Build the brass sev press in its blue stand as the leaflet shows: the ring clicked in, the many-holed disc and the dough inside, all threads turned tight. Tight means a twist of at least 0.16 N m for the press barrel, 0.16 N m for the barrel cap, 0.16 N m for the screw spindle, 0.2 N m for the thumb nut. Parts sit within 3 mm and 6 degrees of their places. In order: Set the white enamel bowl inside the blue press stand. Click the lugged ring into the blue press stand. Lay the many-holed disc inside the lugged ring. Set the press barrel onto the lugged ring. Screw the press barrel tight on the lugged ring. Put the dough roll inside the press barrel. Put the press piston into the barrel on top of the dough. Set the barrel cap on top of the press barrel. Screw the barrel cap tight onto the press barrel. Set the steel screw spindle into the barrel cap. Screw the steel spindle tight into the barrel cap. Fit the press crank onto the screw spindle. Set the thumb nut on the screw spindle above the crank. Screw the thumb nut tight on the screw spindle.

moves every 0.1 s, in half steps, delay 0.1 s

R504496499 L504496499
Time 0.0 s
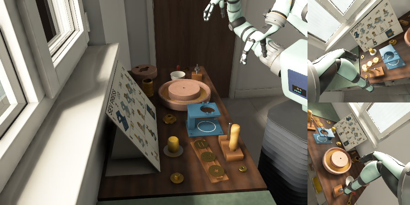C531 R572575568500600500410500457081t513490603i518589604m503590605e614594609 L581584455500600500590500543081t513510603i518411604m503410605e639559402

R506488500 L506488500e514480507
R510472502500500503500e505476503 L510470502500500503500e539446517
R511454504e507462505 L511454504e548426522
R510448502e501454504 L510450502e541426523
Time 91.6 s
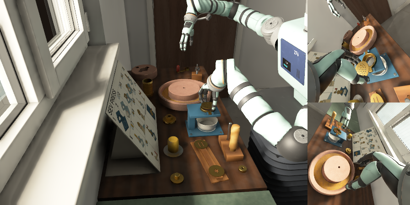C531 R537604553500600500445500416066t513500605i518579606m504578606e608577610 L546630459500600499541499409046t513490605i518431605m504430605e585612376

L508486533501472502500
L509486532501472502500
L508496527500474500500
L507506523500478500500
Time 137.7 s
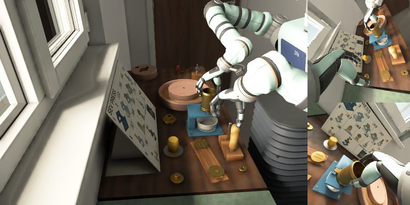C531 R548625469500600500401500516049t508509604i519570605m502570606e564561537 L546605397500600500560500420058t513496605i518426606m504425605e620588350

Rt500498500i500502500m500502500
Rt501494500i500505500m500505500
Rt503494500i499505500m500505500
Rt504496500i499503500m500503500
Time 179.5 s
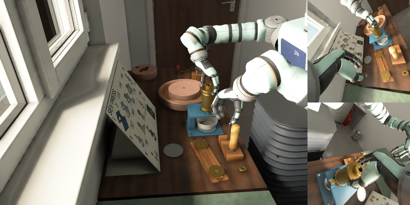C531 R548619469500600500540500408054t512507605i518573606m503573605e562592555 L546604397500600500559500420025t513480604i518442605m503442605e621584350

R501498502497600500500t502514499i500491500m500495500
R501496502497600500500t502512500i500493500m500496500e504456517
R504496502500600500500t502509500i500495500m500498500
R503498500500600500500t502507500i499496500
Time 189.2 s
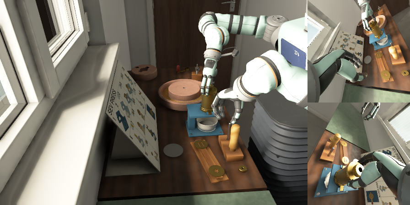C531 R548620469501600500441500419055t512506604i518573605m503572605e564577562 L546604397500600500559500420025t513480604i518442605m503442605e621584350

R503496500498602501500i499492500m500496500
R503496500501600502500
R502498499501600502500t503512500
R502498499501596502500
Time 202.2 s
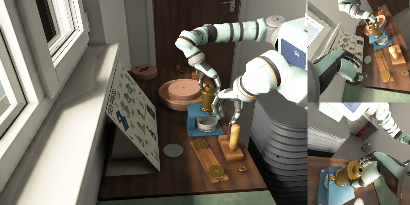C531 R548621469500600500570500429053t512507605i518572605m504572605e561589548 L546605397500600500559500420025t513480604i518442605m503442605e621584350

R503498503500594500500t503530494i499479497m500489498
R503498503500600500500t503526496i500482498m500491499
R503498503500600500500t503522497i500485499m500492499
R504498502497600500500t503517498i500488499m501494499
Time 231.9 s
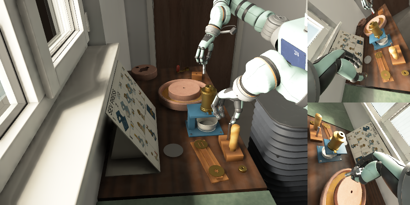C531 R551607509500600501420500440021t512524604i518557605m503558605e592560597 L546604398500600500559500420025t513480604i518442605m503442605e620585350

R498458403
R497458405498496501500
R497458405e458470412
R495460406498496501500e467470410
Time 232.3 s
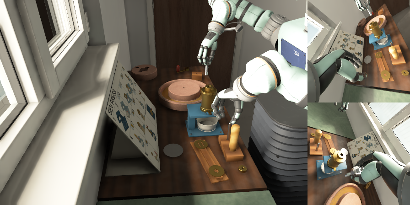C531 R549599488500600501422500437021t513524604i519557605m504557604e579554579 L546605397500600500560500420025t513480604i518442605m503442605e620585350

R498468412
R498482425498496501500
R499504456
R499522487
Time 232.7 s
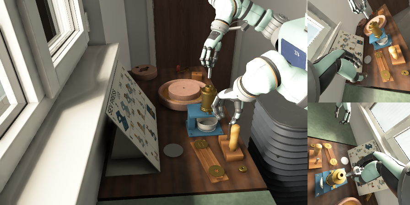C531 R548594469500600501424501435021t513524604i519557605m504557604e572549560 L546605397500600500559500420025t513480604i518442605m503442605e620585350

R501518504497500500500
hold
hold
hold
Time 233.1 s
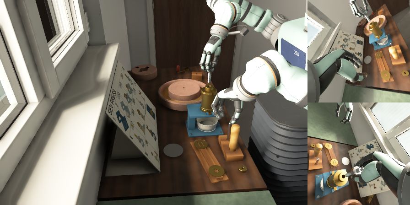C531 R548597469500600500424500435021t513524604i519557605m504557604e571550559 L546604398500600500559500420025t513480604i518442605m503442605e620585350

hold
hold
hold
hold
hold
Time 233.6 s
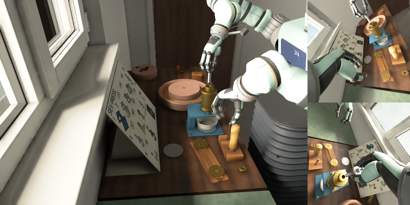C531 R548597469500600500424500435021t513524604i519557605m504557604e571551559 L546605397500600500560500420025t513480604i518442605m503442605e620585350

R503498503
hold
R501496504
hold
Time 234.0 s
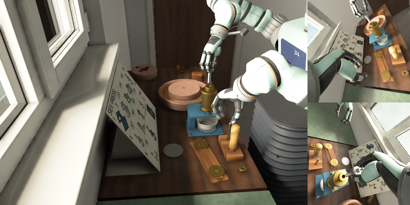C531 R548598469500600500424500435021t513524604i519557605m504557604e571551559 L546605397500600500559500420025t513480604i518442605m503442605e620585350

R503496503
hold
R504502502500498500500
R507512502500494500500
R507516502500492500500
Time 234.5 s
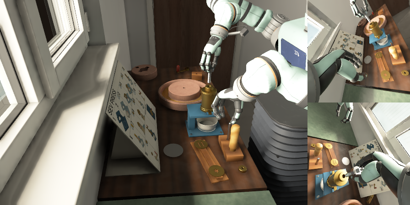C531 R548598469500600500424500435021t513524604i519557605m504557604e571551559 L546604397500600500559500420025t513480604i518442605m503442605e620585350

R504514502
R503510503
R503510503
R503506503
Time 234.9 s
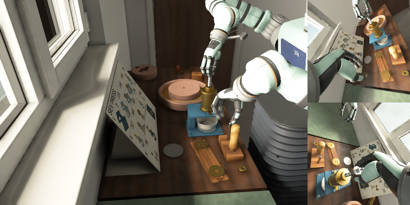C531 R548602469500600500426500432021t513524604i519557605m504557604e570553560 L546605397500600500559500420025t513480604i518442605m503442605e620585350

R501502502
R503498503
hold
hold
R503498503501524502500t502519494
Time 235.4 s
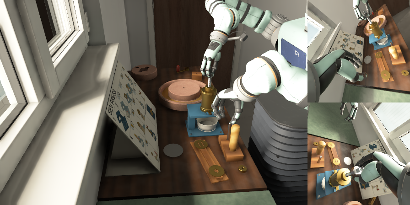C531 R548603469500600500426500432021t513524604i519557605m504557604e569554560 L546605397500600500559500420025t513480604i518442605m503442605e620585350

R504498502501550502500i498487497m500493498
R503498500500572500500
R503498500500586500500
R503500500498592501500t502517495i499488497
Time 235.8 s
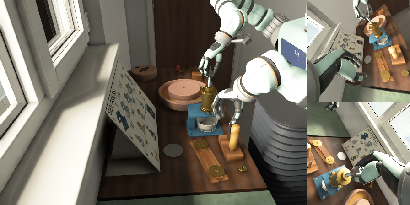C531 R548603469501600500405501468021t513524604i517557605m504558604e572546552 L546604397500600500560500420025t513480604i518442605m503442605e620585350

R503500500500592503500t502515496i499489497
R504498502501592502500t502514496i499490497m500494498
R504498502500592500500t502513496
R503498500500588500500i500490497
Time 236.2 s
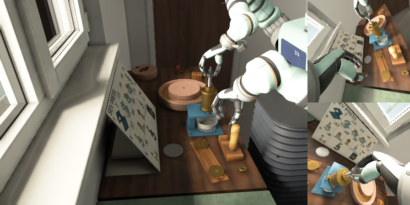C531 R548603468500600500407500536022t513524604i517558605m503558604e580533532 L546605397500600500559500420025t513480604i518442605m503442605e620585350

R503498500501580502500t501509498i500493499m501496499
R503498503501548502500t500503500i500498500m500499500
Rt500499500i500501500m500501500
R502498506t500499500i499501500m500501500
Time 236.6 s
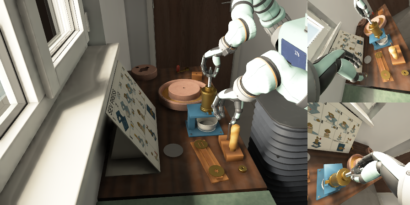C531 R548603468499600500432500573023t513523605i517558606m504558605e588530516 L546605397500600500559500420025t513480604i518442605m503442605e620585350

Rt500498500i499502500m500502500
Rt500498500i500502500m500503500
R501496502500496500500t500498500i500503500
R501496502500472500500t500498500i500502500m500500499
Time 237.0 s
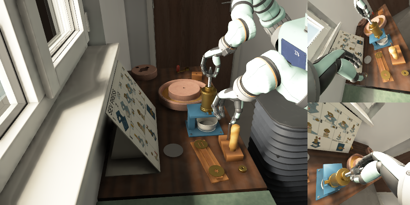C531 R548603469499600500432499573028t513520605i517561606m504561605e588530516 L546604397500600500559500420025t513480604i518442605m503442605e620585350

R503498503500442500500t500497500m500499500
R503498503499416498500i501500500m500500501e452524585
R503496503499400498500m500501501
R501498504500392500500
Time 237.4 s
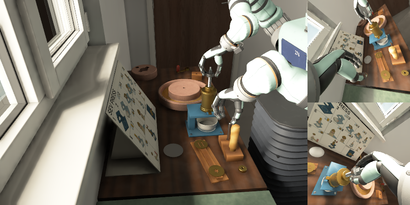C531 R548603468500600500405500532032t513518605i517562606m503561605e582531528 L546604397500600500559500420025t513480604i518442605m503442605e620585350

R503498503500390500500
R503498503499390498500
R501498504499390498500
R501498504497390500500
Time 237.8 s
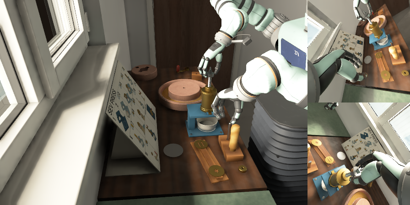C531 R548603469500600501413501451032t513517605i518562606m503562605e572546552 L546604397500600500560500420025t513480604i518442605m503442605e620585350

R500498503497390500500
R500498503499390498500
R501498502500392497500
R500498500499390498500
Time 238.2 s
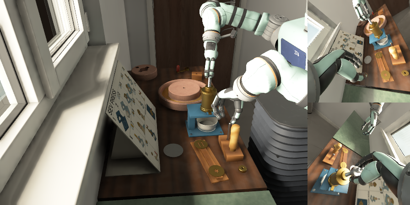C531 R548603469499600501476501403032t513517605i518562606m503562605e567565563 L546604397500600500560500420025t513480604i518442605m503442605e620585350

R502498499499390498500t500503500i500496500m500497500
R503498500500396497500t500506500i500494500m500495500
R504498502500406497500i500494500m500495500
R504498502499442498500t500504499i500496499m500499500
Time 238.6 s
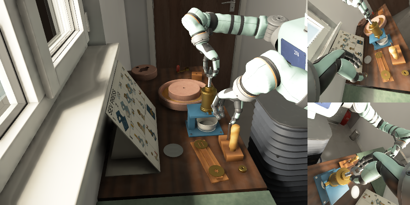C531 R548603469499600500553501415026t513521605i518559606m503558605e562576554 L545605397500600500559500420025t513480604i518442605m503442605e620585350

R504498502499484498500t501511497i500491497m500498499
R504496502502524499500t501519494i499487496m500496498
R503496503502556499500t501519494
R504496502500584500500t503520493i499487496m500496498
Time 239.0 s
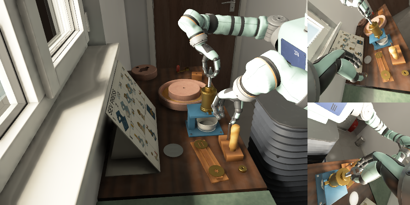C531 R548603469500600500555501416022t512522604i518557605m503556604e561577550 L545604397500600500559500420025t513480604i518442605m503442605e620585350

R504496502500602500500t503517495i499488497m500497499
R504496502498608501500t504518494i499487496
R503496500498610501500
R503496500498610501500t503516495i500488496
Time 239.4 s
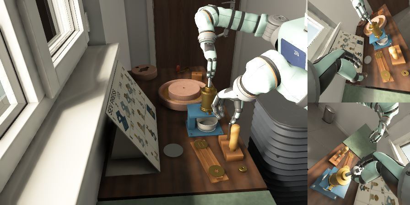C531 R548604469500600501482501402021t512523604i517557605m503556604e565570562 L546604398500600500559500420025t513480604i518442605m503442605e621585350

R503496500498610501500t503515496i500489497m500498499
R503496500498610501500t503514496i500490497
R503496500498610501500
R503496500500610500500t504513496
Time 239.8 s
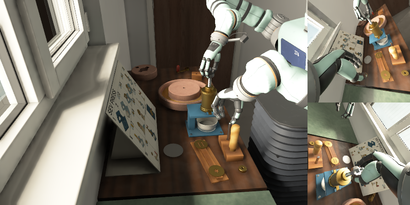C531 R548604469500600500416500446022t511523604i518557605m503556604e570551558 L546604397500600500559500420025t513480604i518442605m503442605e620585350

R503496500501610502500t504514496
R503496500501610502500
R501496502501610502500t504517494i499488496m501497499
R501496502503606503500i499487496
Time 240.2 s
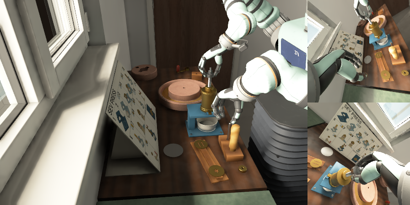C531 R548604469501600499403501525022t512523604i518557605m503556604e578534536 L546604397500600500559500420025t513480604i518442605m503442605e620585350

R501496502503594503500t504515496i499489497m500496499
R501496502501556502500t501505499i500496499m500499500
R501496502500520500500t500499500i500501500m499501500
Rt500499500i500501500m500502500
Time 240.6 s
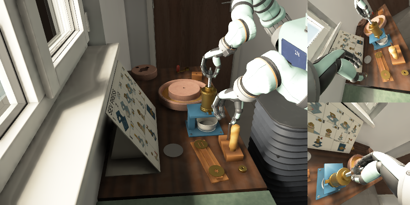C531 R548604469500600500431500572023t511522604i518558605m503557604e587530517 L546605397500600500559500420025t513480604i518442605m503442605e620585350

Rt501498500i500502500m500502500
Rt501498500i500503500m500503500
Rt501498500m500502500
Rt500498500i500501500m500501500
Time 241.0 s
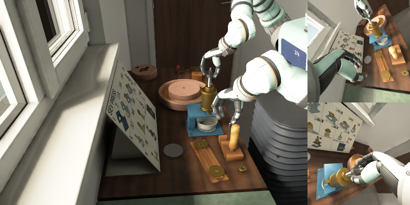C531 R548604469500600500431500572028t512520604i518561605m503560604e588530516 L546605397500600500559500420025t513480604i518442605m503442605e620585350

Rt500498500m500501500
R503496503t501498500
Ri500501500m500501501
Rm500501501
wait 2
R503498503500472500500
R503498503500440500500
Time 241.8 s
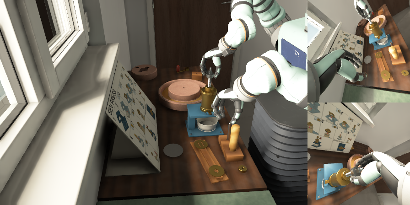C531 R548604469500600500431500572032t512517604i518562605m503562605e588529516 L546605397500600500559500420025t513480604i518442605m503442605e620585350

R501496504500416500500e453522583
R501496504500400500500
R503498503500392500500
R503498503500390500500
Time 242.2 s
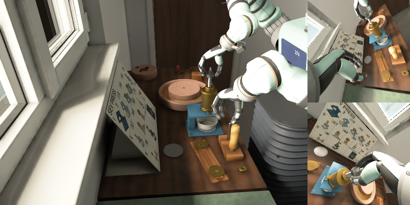C531 R548604469500600501402500521032t513517604i518562605m503562605e580533534 L546604397500600500559500420025t513480604i518442605m503442605e620585350

R501498502499390498500
R500498503499392498500
R501498504499392498500
R501498504499390498500
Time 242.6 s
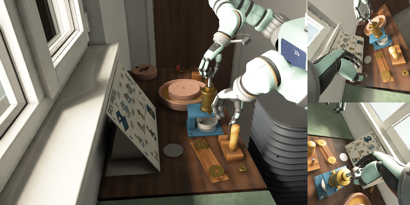C531 R548604468500600501418501442032t512517604i518562605m503562605e570550556 L546604397500600500560500420025t513480604i518442605m503442605e620585350

R500498503499390498500
R501498502499390498500
R501500502497390497500
R501500502499392496500t500502501i499498500m500497500
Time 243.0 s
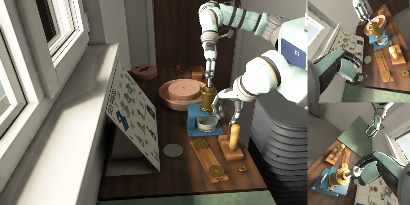C531 R548604469499600502487501401032t512517604i518562605m503562605e566568562 L546604397500600500560500420025t513480604i518442605m503442605e621585350

R503498500500396497500t500504501i499495500m500495500
R504496499499406498500m500495500
R504498499499442498500t500505500i500495500m500496500
R504498502500484500500t500504499i500498500m500499500
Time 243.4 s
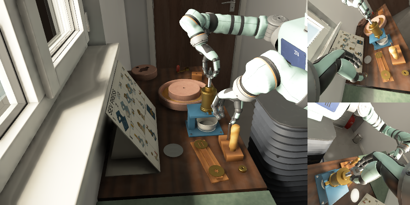C531 R548604469499600500560500420026t513520605i517559605m503557605e562577550 L545605397500600500559500420025t513480604i518442605m503442605e621585350

R504498505502526499500t501512496i500494498m500498498
R503498503502558499500t502519494i500490497m501496498
R503498503500584500500t502517495
R504496502498600501500t503520493i499487496m500494498
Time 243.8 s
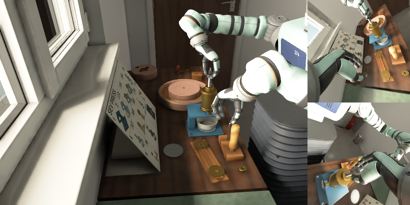C531 R548604469500600501549501413022t512523604i518558605m503556604e562576553 L546604397500600500559500420025t513480604i518442605m503442605e620585350

R504496502498608501500i499486496
R504496502498610501500t504521493i499485496m500492498
R504496499497610500500
R504496499497610500500t504519494i499487496m501494498
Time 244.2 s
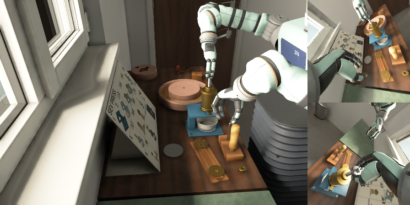C531 R548604469499600501472501404021t512523604i518557605m503555605e567565563 L546604397500600500560500420025t513480604i518442605m503442605e621585350

R503496500500610500500t504517495i499490497m501495498
R503496500500610500500t504514497i499492498m500497499
R503496500500610503500t504511497i500493498
R503498500501610502500t503510497m500497499
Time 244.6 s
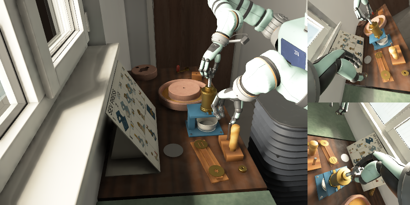C531 R548604469501600500411501455021t512523604i518557605m503555605e572546553 L546604397500600500559500420025t513480604i518442605m503442605e620585350

R503498500501612502500i500494498
R503496500501610502500t503509498m500498499
R503496500501606502500t503513497i499492498m500497499
R503496500501594502500t503511497i499492498
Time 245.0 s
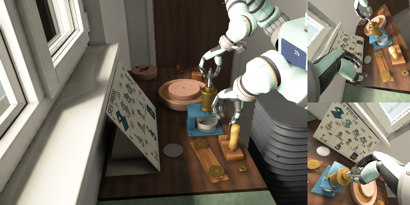C531 R548604469501600499406501535022t512522604i518557605m503555605e582532529 L546604397500600500559500420025t513480604i518442605m503442605e620585350

R503496500501558502500t501504500i500497500m500499500
R501496502t500499500i501500500m500501500
Rt500498500i500501500
Rt500498500i500502500m500502500
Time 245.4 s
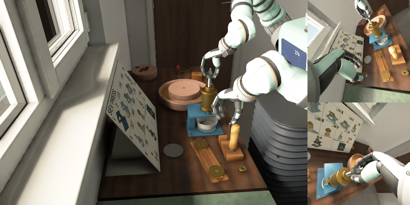C531 R548604469500600500431500572023t512522604i518558605m503556605e588529516 L546605397500600500559500420025t513480604i518442605m503442605e620585350

Rt500498500i500503500m500503500
Rt501497500i500503500
Ri500501500m500503500
hold
